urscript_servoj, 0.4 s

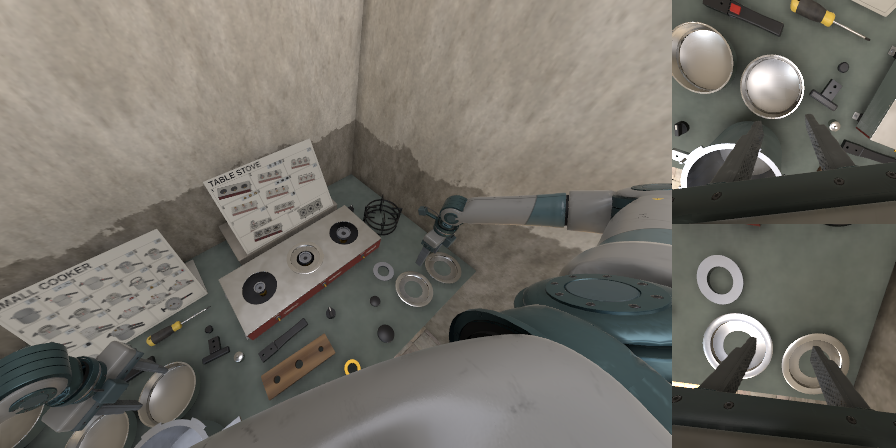R joints 42 76 -81 106 67 -58 18, 410 -508 104, -1 1 -100, 31 -95 -1, 80. L joints 55 80 -95 140 55 -71 114, 307 379 197, 0 0 -100, 74 -67 0, 62. Torso joints 934. Base. Camera 124 -27 852, 58 -22 -78, -35 -94 0
servoj([0.7363, 1.3247, -1.4064, 1.8470, 1.1698, -1.0151, 0.3084]) # right
rq_move(96) # right
servoj([0.9587, 1.3951, -1.6528, 2.4435, 0.9515, -1.2333, 1.9944]) # left
rq_move(131) # left
set_torso([0.934])
set_base([0.000, 0.000, 0.0000])

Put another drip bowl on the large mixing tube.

servoj([0.6356, 1.3758, -1.4307, 1.6465, 1.2837, -0.8172, 0.0609]) # right
servoj([0.9595, 1.3939, -1.6525, 2.4419, 0.9531, -1.2342, 1.9936]) # left
set_base([0.000, 0.000, 0.0002])
